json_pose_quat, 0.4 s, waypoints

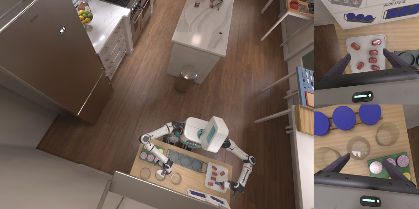R 447 -240 197, 28 -11 -95, -38 -93 0, 128. L 411 398 213, 8 -1 -100, 2 -100 1, 128. Base. Camera 397 -417 1704, -38 -4 -92, -28 96 8
{"right": {"position": [0.447, -0.240, 0.197], "rotation": [0.029, 0.970, -0.191, 0.149], "gripper": 0.128}, "left": {"position": [0.411, 0.398, 0.213], "rotation": [0.003, 0.999, 0.011, 0.041], "gripper": 0.128}, "base": [0.000, 0.000, 0.000]}

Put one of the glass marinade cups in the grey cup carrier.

{"right": {"position": [0.482, -0.083, 0.180], "rotation": [0.005, 0.931, -0.364, 0.030]}, "left": {"position": [0.410, 0.398, 0.213], "rotation": [0.001, 1.000, 0.013, 0.000]}}
